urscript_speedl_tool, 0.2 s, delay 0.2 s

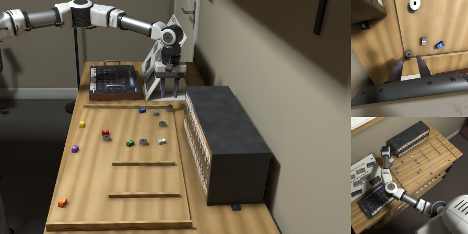R 4 583 1360, -1 100 0, -98 -1 -18, 37. Base. Camera 1462, 2 45 89, 100 -5 0

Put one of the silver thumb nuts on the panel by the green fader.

speedl(in_tool([0.004, 0.001, 0.003, 0.00, 0.00, 0.00]), a=5)
rq_move(168)
set_base([0.000, 0.000, 0.00])
